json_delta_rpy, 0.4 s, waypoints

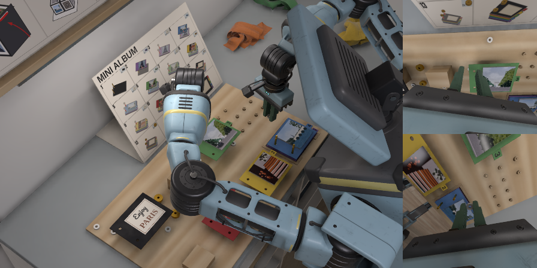R 441 -103 109, 1 -1 -100, 96 -28 1, 15. L 587 92 103, 1 2 -100, -27 -96 -2, 27. Base. Camera 15 846 1224, 37 -53 -76, -82 -58 0

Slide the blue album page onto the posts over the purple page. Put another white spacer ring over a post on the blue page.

{"right": {"position": {"x": -39.2, "y": 18.2, "z": -11.0}, "rotation": {"roll": -0.1, "pitch": 0.6, "yaw": 16.6}, "grip": 0.09}, "left": {"position": {"x": 0.5, "y": 0.5, "z": -1.6}}, "base": {"forward": -0.2, "left": 0.1, "turn_left": 0.0}}
